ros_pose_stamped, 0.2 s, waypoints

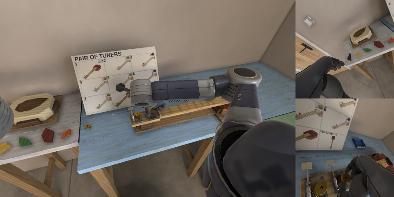R 446 -278 898, 1 1 -100, 50 -86 -1, 11, tips 17 28 107, 17 65 108, 6 43 74, -10 40 66, -21 39 60. L 424 389 1067, 0 0 -100, -100 0 0, 96, tips 15 12 123, 21 -106 124, 4 -106 125, -13 -107 122, -28 -104 102. Base. Camera 104 -44 1372, 62 -39 -68, -53 -85 0
right_pose: {position: {x: 0.4460, y: -0.2778, z: 0.8983}, orientation: {x: -0.965, y: -0.261, z: -0.007, w: 0.006}}
right_gripper: {position: 0.0114}
right_thumb: {thumb_x: 0.0167, thumb_y: 0.0276, thumb_z: 0.1067}
right_index: {index_x: 0.0174, index_y: 0.0649, index_z: 0.1080}
right_middle: {middle_x: 0.0064, middle_y: 0.0432, middle_z: 0.0737}
right_ring: {ring_x: -0.0099, ring_y: 0.0397, ring_z: 0.0664}
right_little: {little_x: -0.0215, little_y: 0.0391, little_z: 0.0596}
left_pose: {position: {x: 0.4244, y: 0.3889, z: 1.0675}, orientation: {x: 0.707, y: -0.707, z: -0.001, w: 0.000}}
left_gripper: {position: 0.0960}
left_thumb: {thumb_x: 0.0151, thumb_y: 0.0120, thumb_z: 0.1231}
left_index: {index_x: 0.0211, index_y: -0.1057, index_z: 0.1242}
left_middle: {middle_x: 0.0040, middle_y: -0.1062, middle_z: 0.1253}
left_ring: {ring_x: -0.0125, ring_y: -0.1069, ring_z: 0.1216}
left_little: {little_x: -0.0281, little_y: -0.1044, little_z: 0.1022}
base: {forward: 0.0000, left: 0.0000, turn_left: 0.000}

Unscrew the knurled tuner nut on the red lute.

right_pose: {position: {x: 0.4455, y: -0.2774, z: 0.8985}, orientation: {x: -0.990, y: -0.140, z: -0.001, w: 0.002}}
right_gripper: {position: 0.0000}
right_thumb: {thumb_x: 0.0177, thumb_y: 0.0321, thumb_z: 0.1045}
right_index: {index_x: 0.0187, index_y: 0.0587, index_z: 0.1052}
right_middle: {middle_x: 0.0064, middle_y: 0.0432, middle_z: 0.0712}
right_ring: {ring_x: -0.0099, ring_y: 0.0397, ring_z: 0.0634}
right_little: {little_x: -0.0210, little_y: 0.0391, little_z: 0.0571}
left_pose: {position: {x: 0.4241, y: 0.3886, z: 1.0677}, orientation: {x: 0.707, y: -0.707, z: -0.001, w: 0.000}}
base: {forward: 0.0003, left: -0.0007, turn_left: 0.000}
